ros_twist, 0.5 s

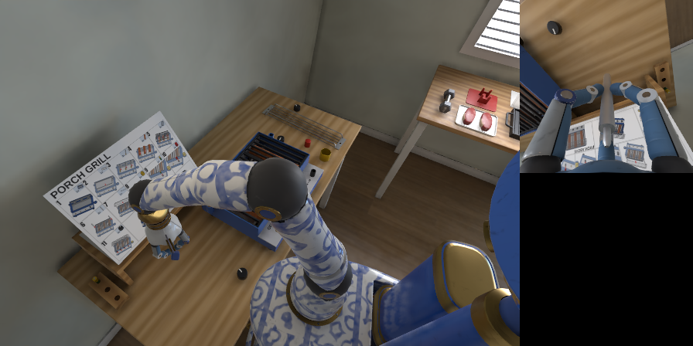R 480 11 250, -1 0 -100, 95 32 -1, 11, tips 0 -13 146, 13 7 146, -11 6 146. Base. Camera 162 284 1020, 16 -61 -77, -96 -29 3

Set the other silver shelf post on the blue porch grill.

twist: {linear: {x: 0.000, y: 0.000, z: 0.000}, angular: {x: 0.00, y: 0.00, z: 0.00}}
gripper: {position: 0.000}
thumb: {thumb_x: 0.000, thumb_y: 0.000, thumb_z: 0.000}
index: {index_x: 0.000, index_y: 0.000, index_z: 0.000}
middle: {middle_x: 0.000, middle_y: 0.000, middle_z: 0.000}
cmd_vel: {linear: {x: -0.048, y: -0.135}, angular: {z: 0.000}}
